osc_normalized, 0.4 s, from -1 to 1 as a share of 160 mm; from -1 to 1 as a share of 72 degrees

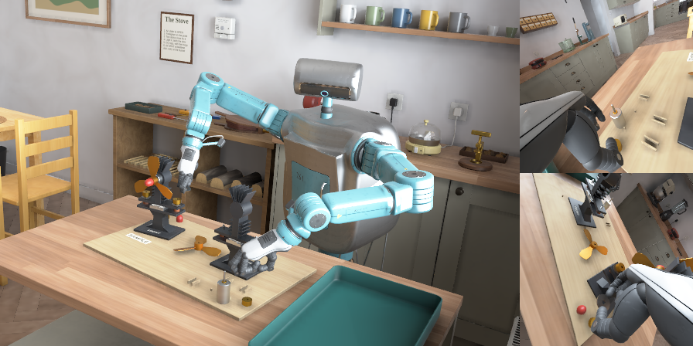R 526 -172 122, -2 -26 -97, 69 70 -20, 12, tips 18 27 107, 18 65 108, 6 45 65. L 619 356 90, -5 -33 -94, -99 15 0, 22, tips 17 -21 106, 17 -72 108, 6 -44 74. Base. Camera 1312 1338 707, -55 -78 -29, -83 56 7

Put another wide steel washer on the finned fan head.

[0.016, 0.585, 0.042, 0.044, -0.012, -0.098, 1.00, 0.000, 0.000, 0.000, 0.000, 0.000, 0.000, 0.000, 0.000, 0.000, 0.029, 0.035, -0.010, -0.009, -0.001, -0.012, 0.54, 0.000, 0.000, 0.000, 0.000, 0.000, 0.000, 0.000, 0.000, 0.000, 0.000, 0.000, 0.000]
